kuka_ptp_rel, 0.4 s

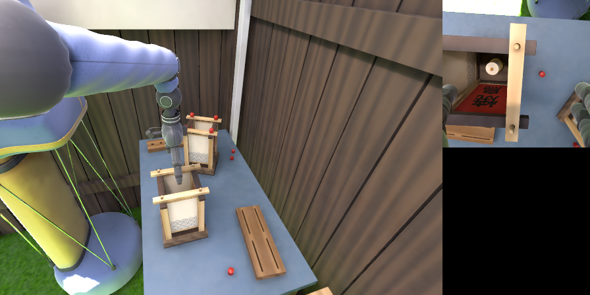R joints 115 54 -121 132 -73 4 70, 562 -295 1077, 0 0 -100, -9 100 0, 152, tips 0 -90 177, 15 88 179, -15 88 179. Torso joints 821. Base. Camera 574 -945 1626, 19 78 -60, 98 -21 5

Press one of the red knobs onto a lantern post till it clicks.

PTP_REL {A1 1.82, A2 -2.29, A3 1.13, A4 0.06, A5 -0.23, A6 2.76, A7 2.90}
GRIP(120.9)
SET_thumb({thumb_x 0.0, thumb_y 9.3, thumb_z 0.1})
SET_index({index_x 0.0, index_y -14.5, index_z 0.2})
SET_middle({middle_x 0.0, middle_y -13.8, middle_z 0.2})
